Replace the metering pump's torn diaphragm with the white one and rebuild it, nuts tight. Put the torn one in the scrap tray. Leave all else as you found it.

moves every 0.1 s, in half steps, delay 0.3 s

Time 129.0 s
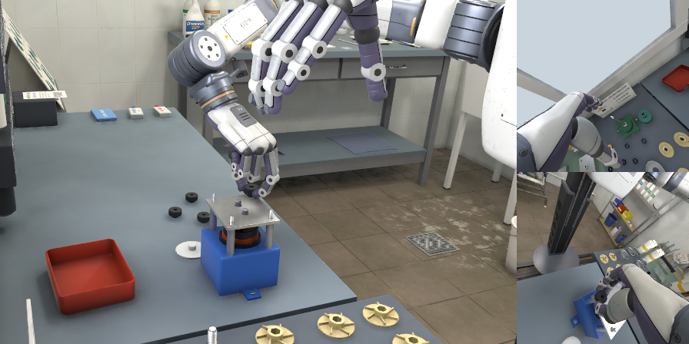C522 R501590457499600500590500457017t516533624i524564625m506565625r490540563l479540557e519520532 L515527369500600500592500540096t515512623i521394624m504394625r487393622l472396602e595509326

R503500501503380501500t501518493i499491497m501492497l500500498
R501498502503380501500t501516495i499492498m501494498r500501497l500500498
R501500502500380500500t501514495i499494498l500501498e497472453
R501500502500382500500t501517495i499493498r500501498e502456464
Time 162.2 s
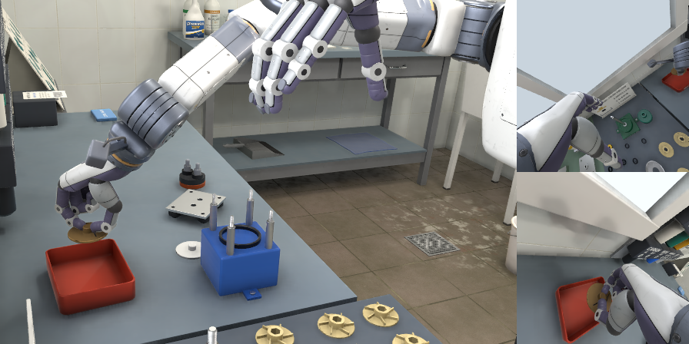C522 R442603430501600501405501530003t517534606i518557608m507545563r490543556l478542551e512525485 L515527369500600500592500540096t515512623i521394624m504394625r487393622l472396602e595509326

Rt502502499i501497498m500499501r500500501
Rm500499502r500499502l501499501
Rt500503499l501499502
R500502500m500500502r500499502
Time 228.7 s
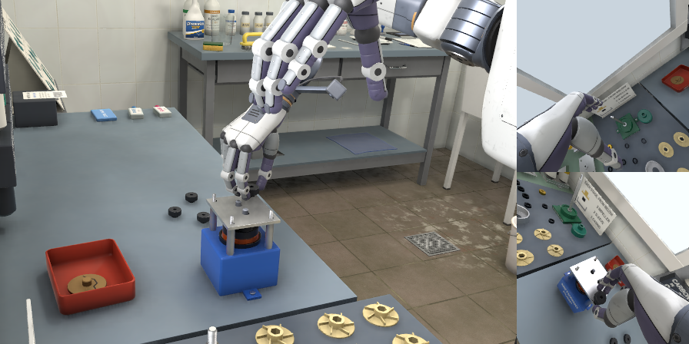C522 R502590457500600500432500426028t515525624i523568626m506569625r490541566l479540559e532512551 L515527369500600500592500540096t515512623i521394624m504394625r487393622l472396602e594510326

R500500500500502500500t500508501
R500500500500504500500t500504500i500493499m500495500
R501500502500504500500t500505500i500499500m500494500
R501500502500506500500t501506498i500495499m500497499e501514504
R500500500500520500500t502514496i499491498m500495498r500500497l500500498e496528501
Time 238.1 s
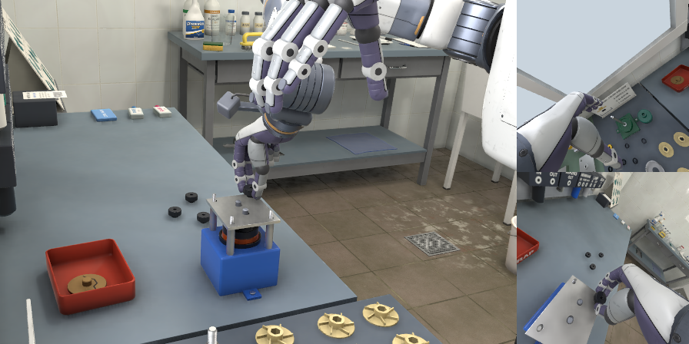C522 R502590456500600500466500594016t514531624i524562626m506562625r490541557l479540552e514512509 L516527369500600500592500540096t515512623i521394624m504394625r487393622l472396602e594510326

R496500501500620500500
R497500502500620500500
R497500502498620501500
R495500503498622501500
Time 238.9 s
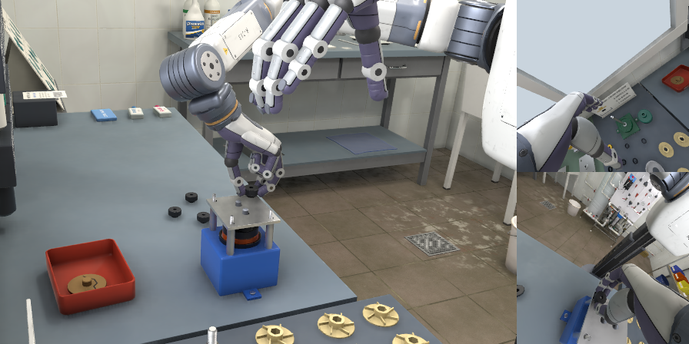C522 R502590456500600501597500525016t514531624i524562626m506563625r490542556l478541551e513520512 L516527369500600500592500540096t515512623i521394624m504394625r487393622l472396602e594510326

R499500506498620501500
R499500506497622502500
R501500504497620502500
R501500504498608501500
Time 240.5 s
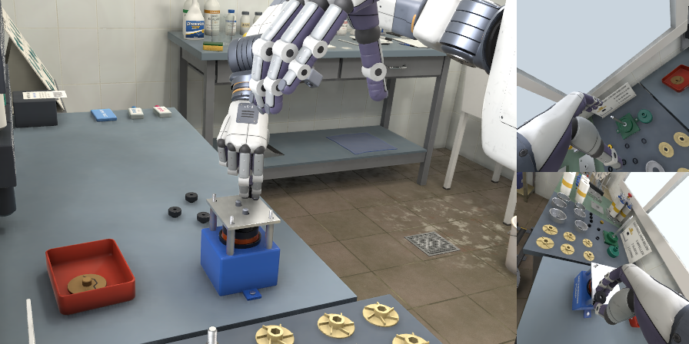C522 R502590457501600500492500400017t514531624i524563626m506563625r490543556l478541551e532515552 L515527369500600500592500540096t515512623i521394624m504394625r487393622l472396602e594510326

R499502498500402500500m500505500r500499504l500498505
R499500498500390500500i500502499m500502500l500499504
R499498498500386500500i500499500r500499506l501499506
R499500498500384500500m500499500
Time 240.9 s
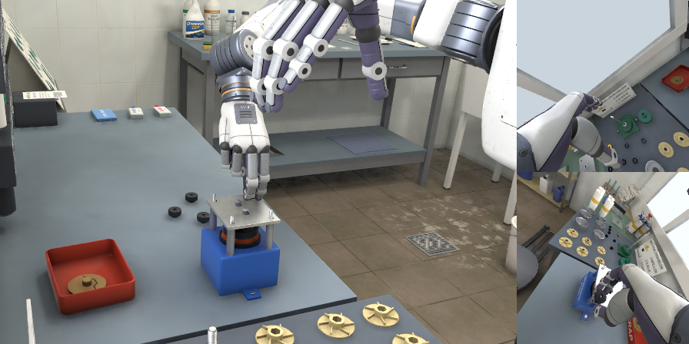C522 R502590457500600500530500404028t514526624i524569626m506569625r490541557l478541552e529518549 L516527370500600500592500540096t515512623i521394624m504394625r487393622l472396602e594510326

R499500498500386500500r500500504
R499500498500386500500r500500502l500500502e465494405
R499500498501386502500r500500502
R499500498501386502500e478480411
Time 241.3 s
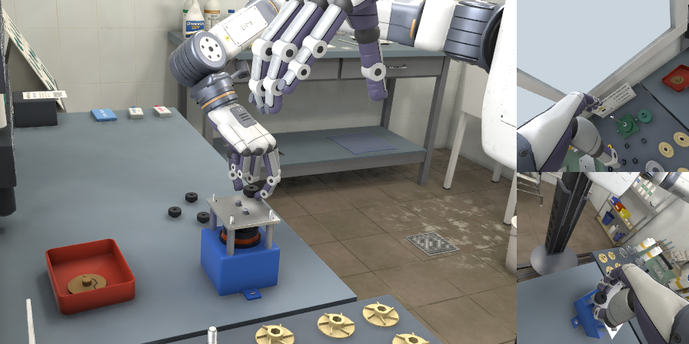C522 R502590457500600499589500454030t514525624i524569625m506569625r490540564l479539558e520522534 L515527369500600500592500540096t515512623i521394624m504394625r487393622l472396602e594510326

R500500500504388502500
R500498500502386503500
R498500501501386502500e496476452
R498500501501386502500e501456456
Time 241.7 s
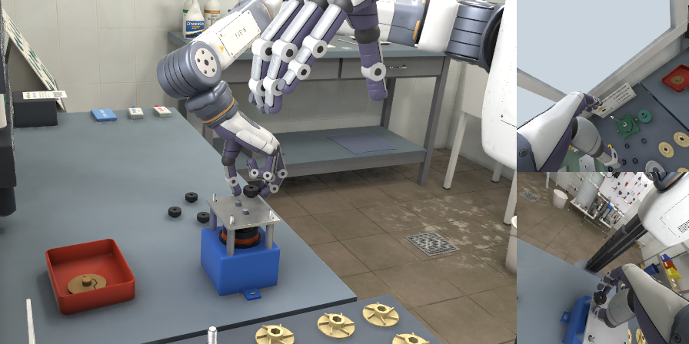C522 R502590456501600499595500531029t514525624i524569625m506569625r490540566l478539560e514521516 L515527369500600500592500540096t515512623i521394624m504394625r487393622l472396602e594510326

R500500500501386502500e505450468
R502500499501388502500
R502500499500384500500e507466503
R501500502500388500500
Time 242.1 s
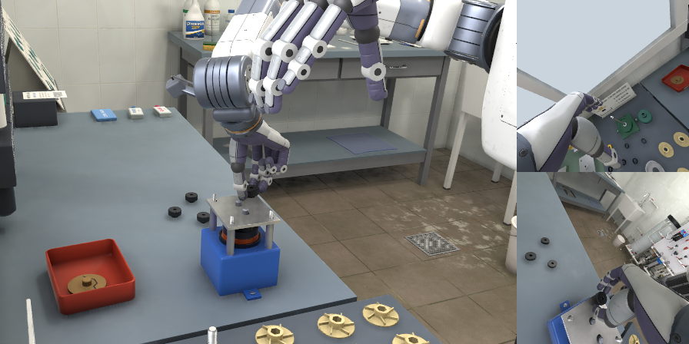C522 R502590456500600500544500590029t514525624i524569625m506569625r490540566l478539560e513515505 L515527369500600500592500540096t515512623i521394624m504394625r487393622l472396602e594510326

R501498502500386500500
R501500502500388500500
R501500502500386500500
R501500502500388500500
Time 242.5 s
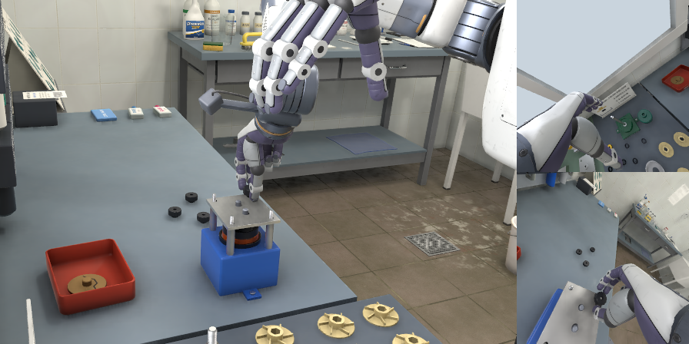C522 R502590456500600500467500594029t514525624i524569625m506569625r490540566l478539560e514508505 L515527369500600500592500540096t515512623i521394624m504394625r487393622l472396602e594510326

R501500502500386500500e525514601
R500500500500388500500e532540626
R501500502500386500500e545558634
R498500504498388501500
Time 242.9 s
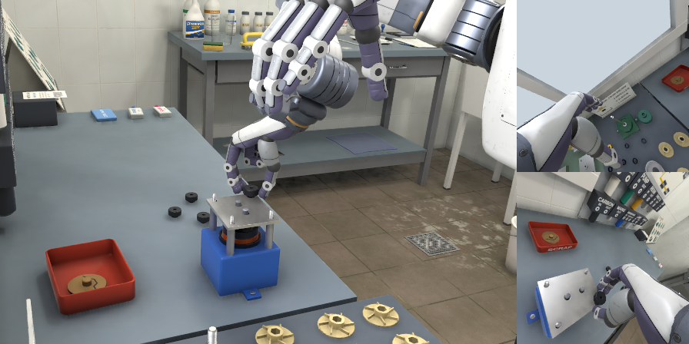C522 R502590456501600500409501542029t514525624i524569625m506569625r490540566l478539560e517504517 L515527369500600500592500540096t515512623i521394624m504394625r487393622l472396602e594510326

R497500502498394501500
R497498502498430501500
R497498499498472501500
hold
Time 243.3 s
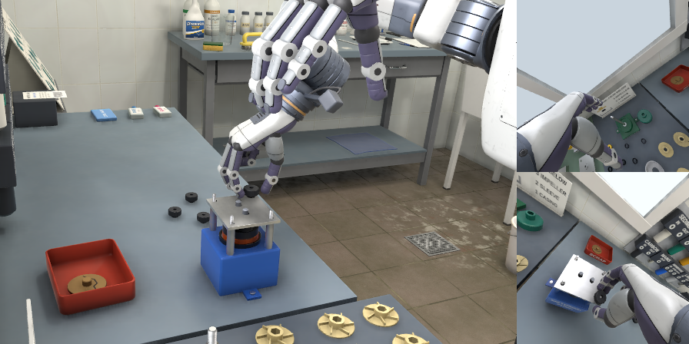C522 R502590457501600501406501465029t514525624i524569625m506569625r490540566l478539560e525513541 L515527370500600500592500540096t515512623i521394624m504394625r487393622l472396602e594510326

hold
hold
hold
R501500502500502500500t501505500i500495500m500495500
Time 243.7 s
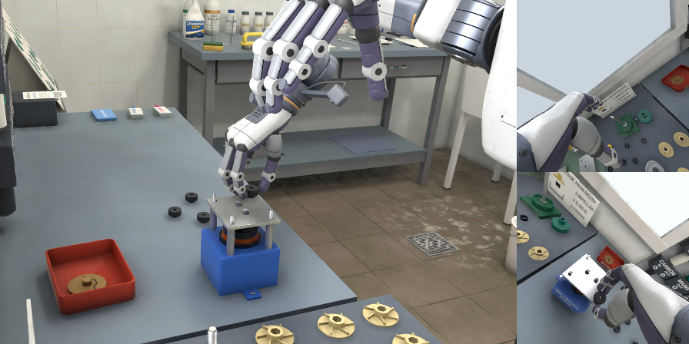C522 R502590456500600500416500446029t514525624i524569625m506569625r490540566l478539560e530514549 L515527369500600500592500540096t515512623i521394624m504394625r487393622l472396602e594510326

R501500502500504500500t501509500e501510504
R502500499500504500500t500503501i500495500m500495500e498516501
R500502500500506500500t500503501i500499500m500495500e497514499
R500502500500520500500t501503499i500497499m500498499
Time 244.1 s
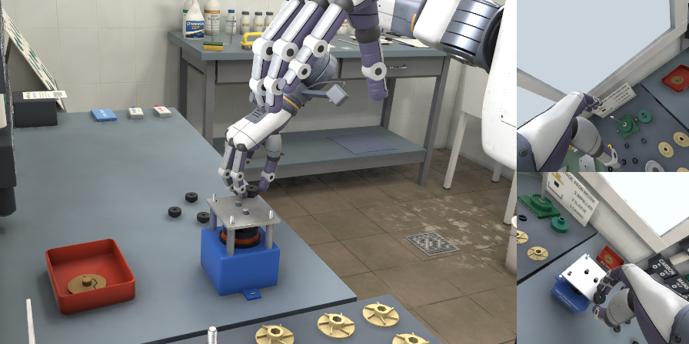C522 R502590457500600500415500447024t515527624i524566626m506567625r490540566l478539560e530514549 L516527370500600500592500540096t515512623i521394624m504394625r487393622l472396602e594510326

R502502499500540500500t502512496i499493498m500495498r500501498l501500498
R502500499500568500500t502519493i498490497m500493496r500500497
R499500498500590500500r500500497l501500497
R498500497500602500500t502518493i498489496m500491496r500500497e447492401
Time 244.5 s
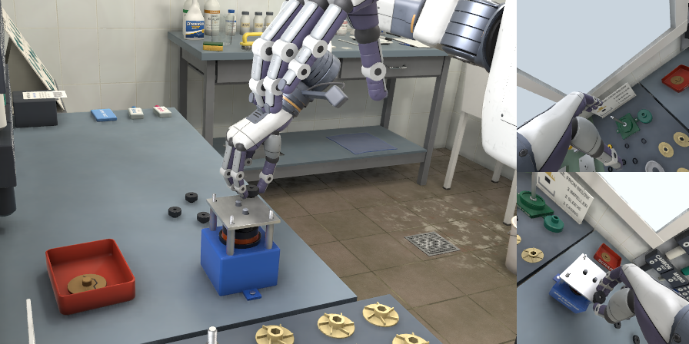C522 R502590457500600500411500455019t515530625i524565626m506563625r490540566l478539560e529517549 L515527370500600500592500540096t515512623i521394624m504394625r487393622l472396602e594510326

R498500497500608500500t503519493i498488496r500500497l501500497
R499500498502608499500t503520493i499489497r500500497e460490392
R497498499502606499500t504520493i499490497r500500497l500500498
R497498499502606499500r500500497l500500498e480482407
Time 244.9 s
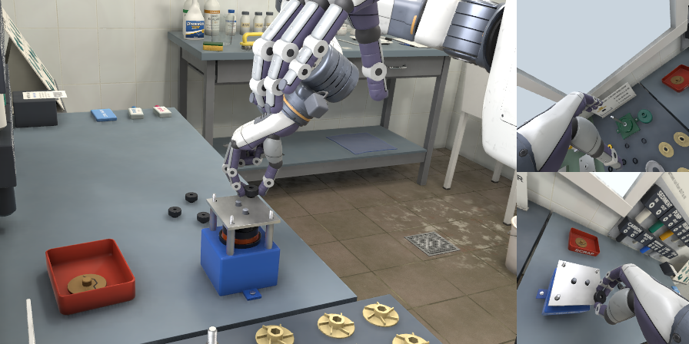C522 R502590456500600499401500516017t514532624i523564625m506563625r490540562l479539556e521516535 L516527369500600500592500540096t515512623i521394624m504394625r487393622l472396602e594510326

R497500499500608500500e489466416
R496500501500608500500r500501498l500501498e494468431
R496500501500608500500e496490447
R496500501502608499500e497494461
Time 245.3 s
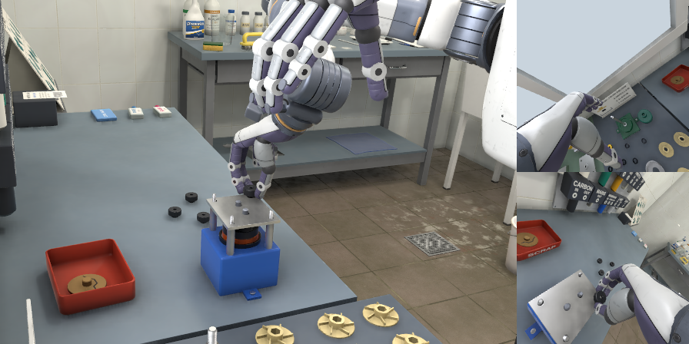C522 R502590456500600500438500578016t514531624i524563625m506562624r491540559l479539553e514515515 L516527369500600500592500540096t515512623i521394624m504394625r487393622l472396602e594510326

R494500502500608500500t505521493r499501499l500501499
R494500502500608500500e498512497
R495500503497608499500
R495500503497606499500r500502499l500501499
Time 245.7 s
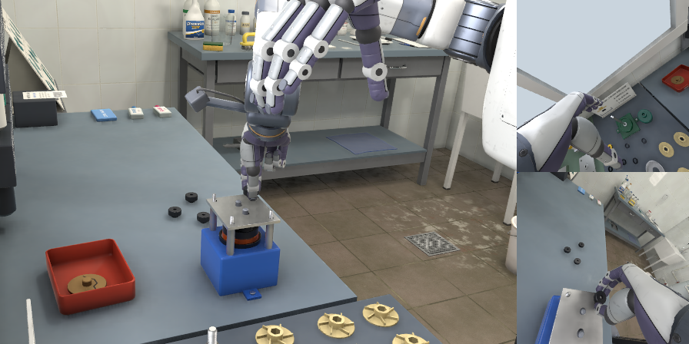C522 R502590456500600501507499600016t514531624i524563625m506563625r491541557l479540552e513511504 L516527369500600500592500540096t515512623i521394624m504394625r487393622l472396602e594510326

R496500505497600499500e501512533
R496500505500568500500
hold
Rt507521492i498491497
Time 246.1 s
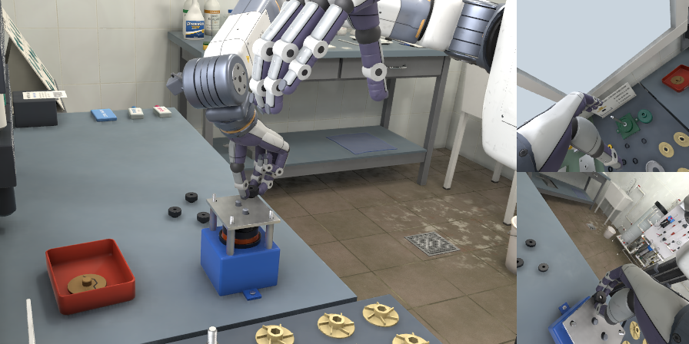C522 R502590456500600500572500569016t514532624i524563625m506563625r490542556l478542551e513515505 L515527369500600500592500540096t515512623i521394624m504394625r487393622l472396602e594510326

hold
hold
R498500504497510499500t508531487i497485495m499487494l500500501
R498500504498520501500t508536482i497482493m499484492
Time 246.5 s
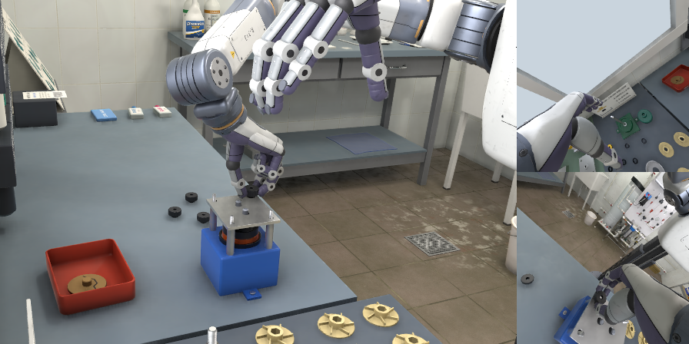C522 R502590456500600501585499553016t514531624i524563625m506563625r490543556l478542551e513515508 L516527369500600500592500540096t515512623i521394624m504394625r487393622l472396602e594510326

R496500505498530501500t508538481i497480492m499483492
R498500504498536501500
R499500506497540499500l501500500
R499500506497542499500
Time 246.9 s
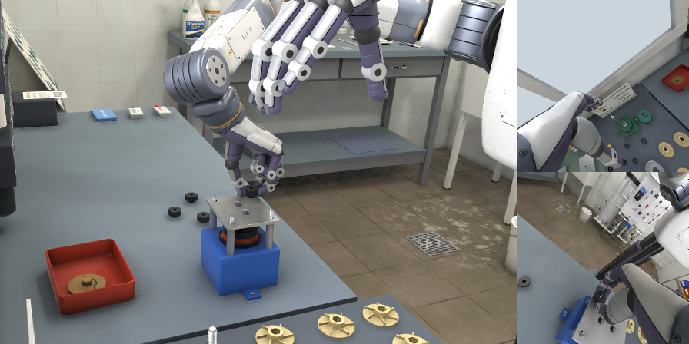C522 R502590456500600501589500545015t515532623i524563625m505562624r490543556l478542551e513516509 L515527369500600500592500540096t515512623i521394624m504394625r487393622l472396602e594510326

R499500506498542501500
R498500504500542500500t509536482i496482493m501485493
R498500504500542500500t509534484
R499500506498542501500m502486494
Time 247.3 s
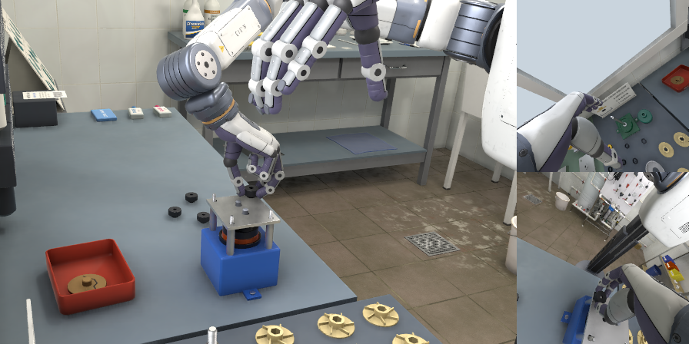C522 R502590456500600500598500520015t514532624i525562625m504561624r490543556l478542551e514517513 L515527369500600500592500540096t515512623i521394624m504394625r487393622l472396602e594510326

R499498506498542501500t509532485i496483493m502487494
R499500506498544501500t510531486i496483494m501487495
R499500506498542501500t510530487i496484494
R500500507498542501500m499487494e513492537
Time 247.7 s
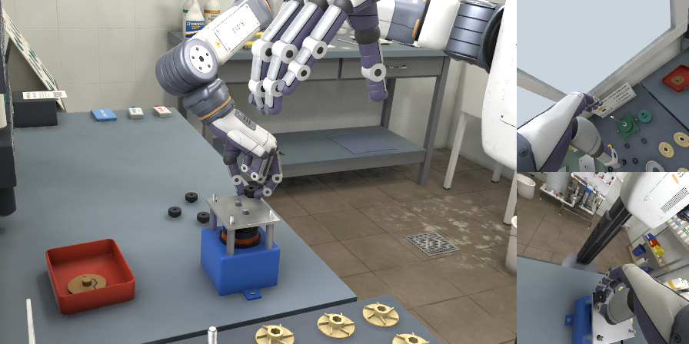C522 R502590456500600501600500492014t513532623i525562625m505561624r490543556l478542551e515517519 L515527369500600500592500540096t515512623i521394624m504394625r487393622l472396602e594510326

R500500507498542501500t511528488i496485494m500487494
R501500504498540501500t511527489i496485495m500488495
R501500504498532501500t512527489
R501500504498522501500
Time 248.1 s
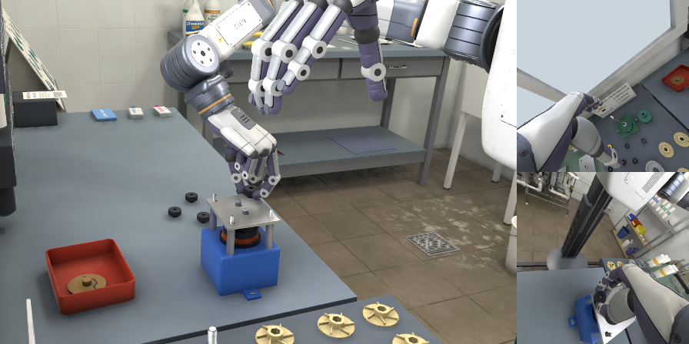C522 R502590456500600501593500464015t512533623i525562625m505562625r490543556l478542551e517517525 L515527369500600500592500540096t515512623i521394624m504394625r487393622l472396602e594510326

R501500502500496500500
hold
hold
hold
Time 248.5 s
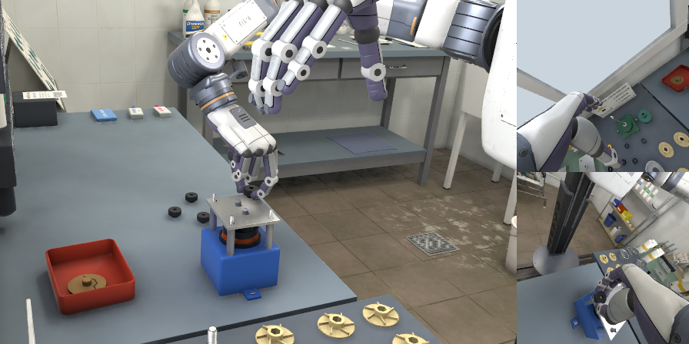C522 R502590456500600500585500448015t512532623i525562625m505562625r490543556l478542551e519517531 L515527369500600500592500540096t515512623i521394624m504394625r487393622l472396602e594510326

hold
R501500502500500500500t512527489m500489495
hold
Rt513527489
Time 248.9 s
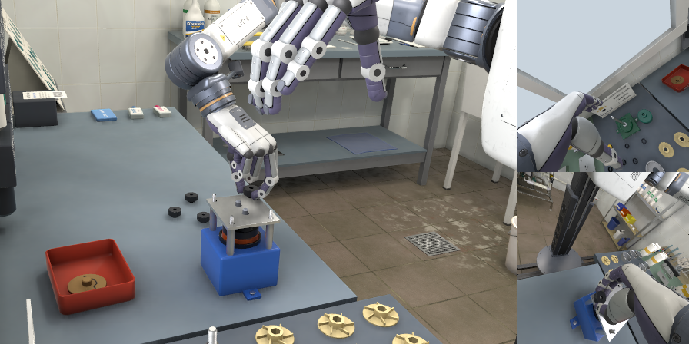C522 R502590456501600501588500453015t513532624i525562625m505562625r490543556l478542551e518517529 L515527369500600500592500540096t515512623i521394624m504394625r487393622l472396602e594510326

hold
Rt511524491i497488495m500491496
Rt504510497i498495498m500496498
R501500502498500501500t499500500i500501500m500501500
R501498502498498501500t499498500i500503500m500503500
Rt500496500i500505500m500504500
R498490501498498501500t502493500i500508500m501508500r500498503l500498502
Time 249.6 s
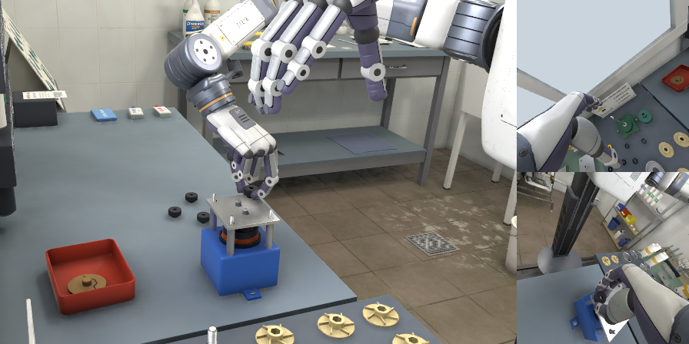C522 R502590456501600501588499453016t515531624i525562625m505562625r490543556l478542551e518517528 L515527369500600500592500540096t515512623i521394624m504394625r487393622l472396602e594510326

R497480502498498501500t502493500i499506500m501506500r500497504l500499503
R491466508498476501500t501497500i499503500r500498506l501498506
R481462518500446500500
R465468531501416502500l500500503
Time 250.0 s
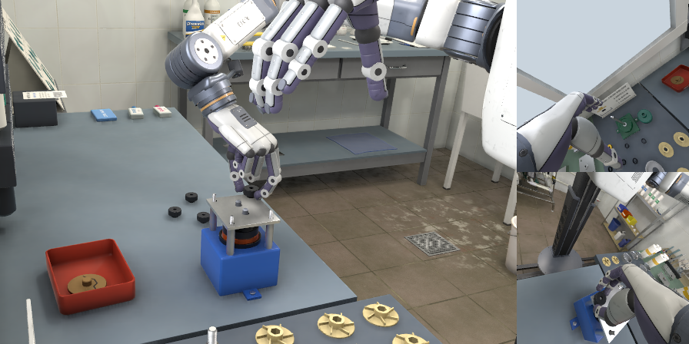C522 R502590456501600501589499454027t514526624i525567625m505567625r490543557l478541552e518516529 L515527369500600500592500540096t515512623i521394624m504394625r487393622l472396602e594510326

R453482544501400502500r500500502l500500502
R445494554500390500500r500500502l500500502e485490442
R444500557502390499500r500500502e490494456
R444504557503390501500r500500502e495490472
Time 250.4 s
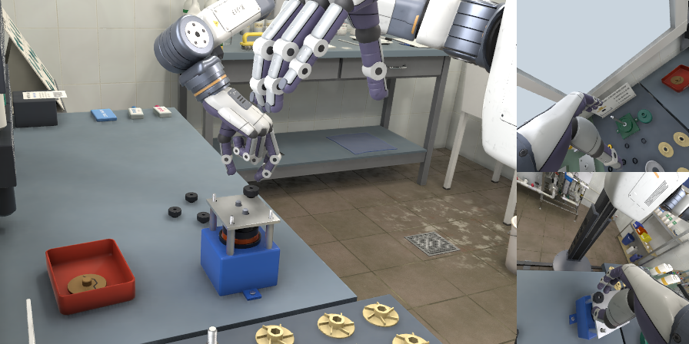C522 R498583460500600500599500485033t515523624i524571625m506571625r490540563l479540557e517514524 L516527370500600500592500540096t515512623i521394624m504394625r487393622l472396602e594510326

R446510556503390501500e499490488
R446516556501390502500
R445520554501390502500
R447530553501390502500
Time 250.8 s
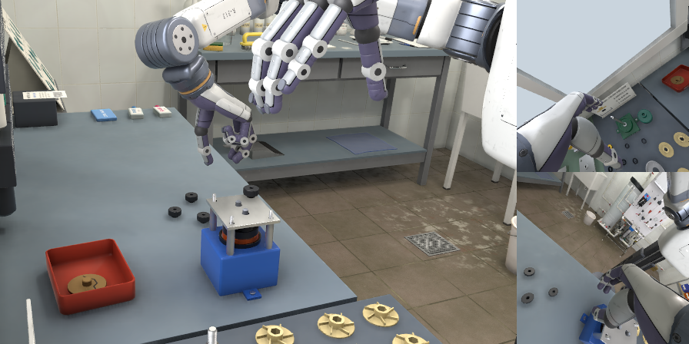C522 R487582471500600500582500557033t515523624i524571625m506571625r490540565l479540559e515513515 L515527369500600500592500540096t515512623i521394624m504394625r487393622l472396602e594510326

R450538551501388502500
R457548546501388502500
R462558540500388500500e526520577
R470566530500390500500e533548591
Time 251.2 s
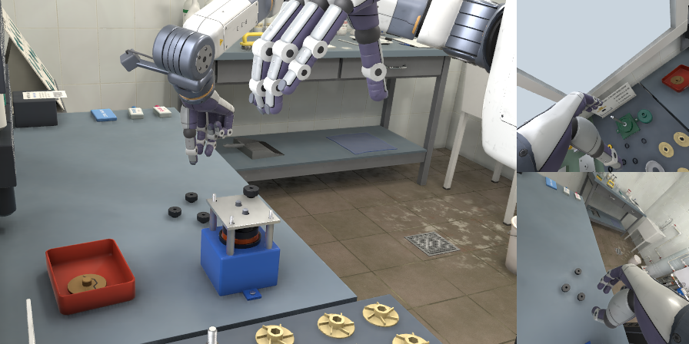C522 R477586482500600500520500598033t515523624i524571625m506571625r490540566l479540559e516512520 L515527369500600500592500540096t515512623i521394624m504394625r487393622l472396602e594510326

R476572526500388500500
R484572518499392503500e545554588
R491570511499400503500
R496556505498424501500
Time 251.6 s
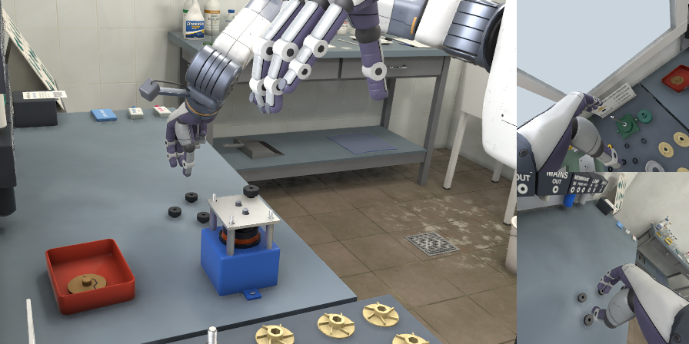C522 R469597490500600500446500584033t515523624i524571625m506571625r490540566l479540559e521516535 L516527369500600500592500540096t515512623i521394624m504394625r487393622l472396602e594510326

R500540500498450501500
R502522499498474501500
R502508499498490501500
hold
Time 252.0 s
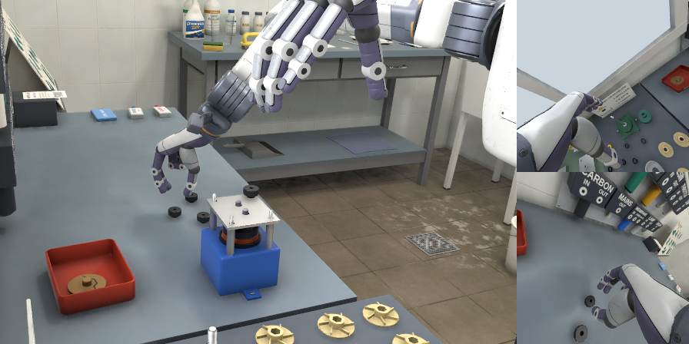C522 R466610493500600500406500534033t515523624i524571625m506571625r490540566l479540559e528524548 L515527370500600500592500540096t515512623i521394624m504394625r487393622l472396602e594510325

R500500500
hold
R498504501
R498510501
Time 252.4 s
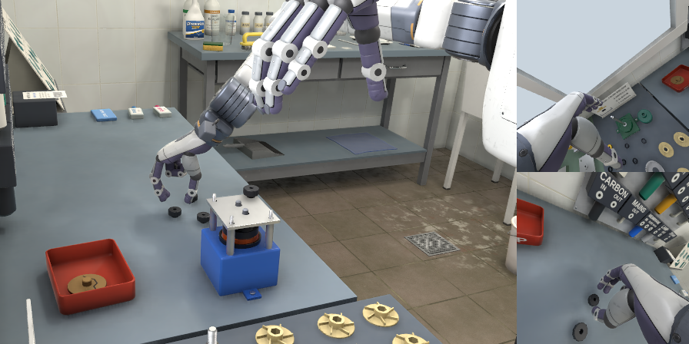C522 R466613493500600500403500522033t515523624i524571625m506571625r490540566l479540559e530525550 L515527369500600500592500540096t515512623i521394624m504394625r487393622l472396602e594510325

R499518503
R499530503
R498534501
R500530500
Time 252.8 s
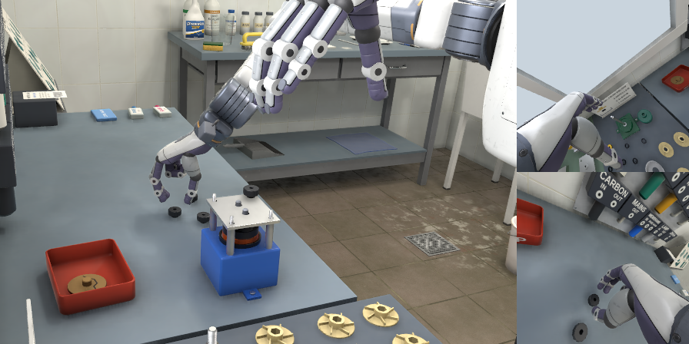C522 R466614493500600499403500522033t515523624i524571625m506571625r490540566l479540559e530526550 L515527369500600500592500540096t515512623i521394624m504394625r487393622l472396602e594510325

R499518498
R500508500
hold
hold
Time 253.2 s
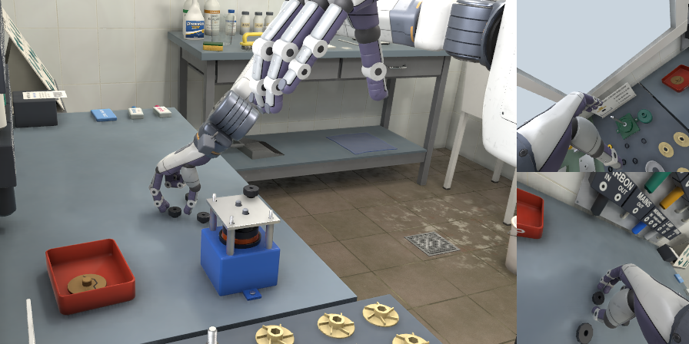C522 R466620493500600499403500522033t515523624i524571625m506571625r490540566l479540559e528528548 L515527369500600500592500540096t515512623i521394624m504394625r487393622l472396602e594510325

Rt500509500i500491500m500491500
Rt501503500i500499500m500499500
Rt500501500i500498500m500499500
Rt500504500i500495500m500496500
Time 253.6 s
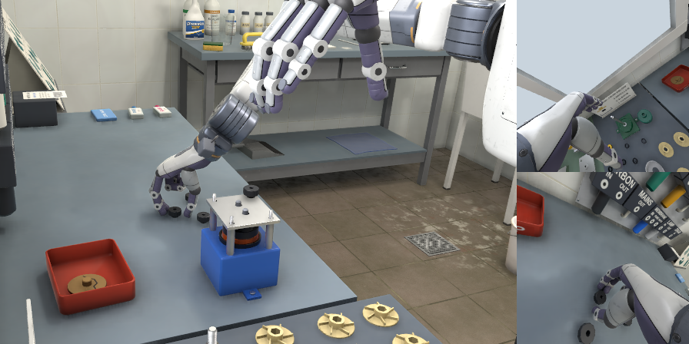C522 R466621493500600499403500522032t515523624i524570625m506570625r490540566l479540559e528528548 L516527369500600500592500540096t515512623i521394624m504394625r487393622l472396602e594510325

Rt500504500i500495500m500496500
Rt500504500i500495500m500495500
Ri500498500m500499500
Rt501511497i499494498m500496498r500500499l500500499
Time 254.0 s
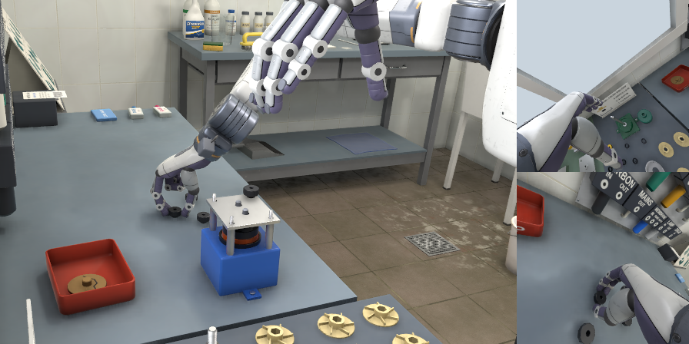C522 R466621493500600499403500522021t515528624i524564626m506565625r490540566l479540559e528528548 L515527369500600500592500540096t515512623i521394624m504394625r487393622l472396602e594510325

Rt502520494i498491497m500492497r500500497l500500497
Rt502523492i498489496m500491496l501500497
R500496500t502521492r500500497
R500486500500498500500t502522492i498488496m499490496r500500497l501501498
R502466499500494500500t502521493l500500498e511496517
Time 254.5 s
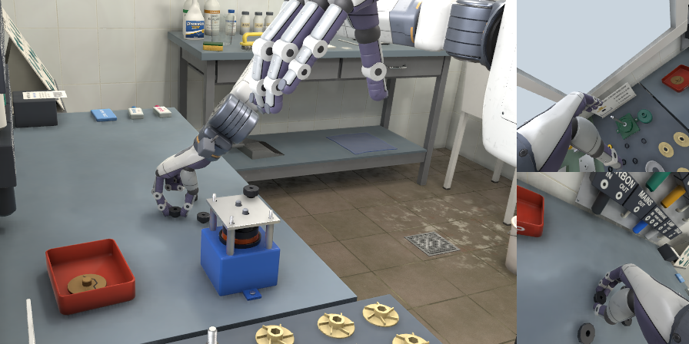C522 R466621493500600499403500522017t515530624i524563625m506563625r490540564l478540558e528528548 L515527369500600500592500540096t515512623i521394624m504394625r487393622l472396602e594510325

R502440496500486500500i498487496r500500497l500500498e523492530
R504416492500478500500m500490496l500500498
R509398482500472500500r500501497l500501498
R518396466500468500500
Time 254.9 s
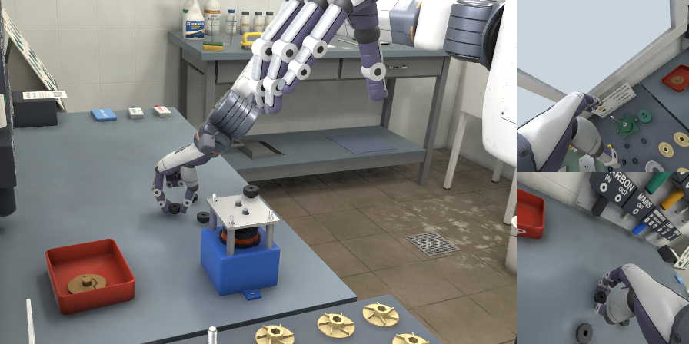C522 R466618493500600499402500521016t515531624i524562625m505563625r490540561l479540555e529528549 L515527369500600500592500540096t515512623i521394624m504394625r487393622l472396602e594510325

R525404447500468500500
R532416433502468499500t503522492r500501498l500501498
R538432416502466499500
R544450408499466498500e478472471
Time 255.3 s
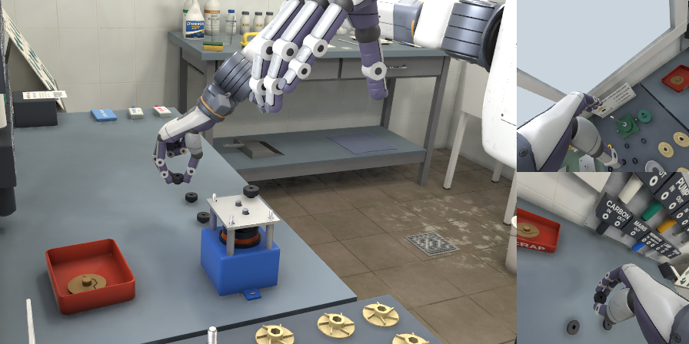C522 R468599489500600499400500503016t515531624i524562625m506562625r490541558l479541553e535524556 L516527370500600500592500540096t515512623i521394624m504394625r487393622l472396602e594510326

R547468403499468498500r499502499
R548480400500468500500
R550492396500468500500
R550498396499468498500
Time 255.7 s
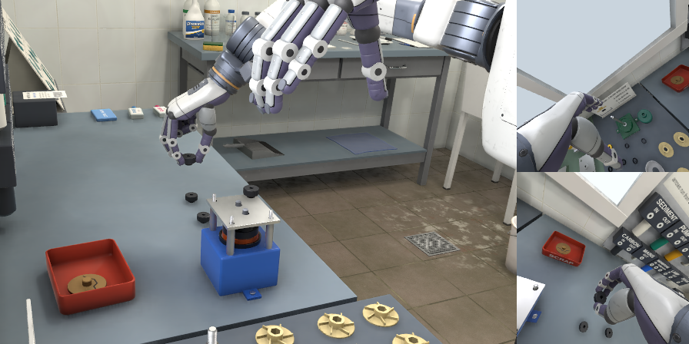C522 R475584473500600500402500480016t515531624i524562626m506562625r490542556l478542551e533519554 L515527369500600500592500540096t515512623i521394624m504394625r487393622l472396602e594510326

R550500396499468498500e461484432
R550502399500468500500
R544504408500470500500
R536510425498476501500
